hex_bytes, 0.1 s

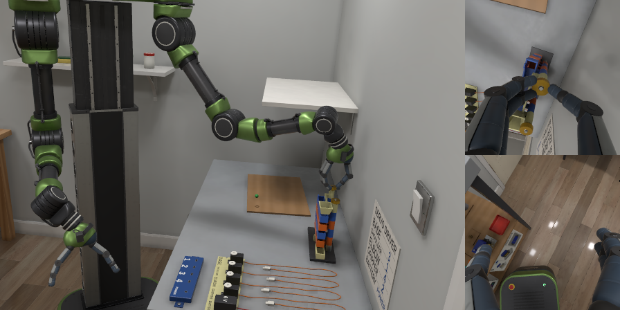R -380 747 1024, 21 87 -45, -90 0 -43, 126, tips 0 -88 137, 12 87 139, -12 87 139. L 375 556 1333, -6 100 -1, 100 6 8, 16, tips 0 17 144, 12 -17 146, -12 -15 146. Base. Camera 1556, 2 33 94, 100 -5 0

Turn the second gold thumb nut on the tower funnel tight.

800800800800800800000800800800800800800800800800800800800800800800FC88008C586680076884880077A83B800800800
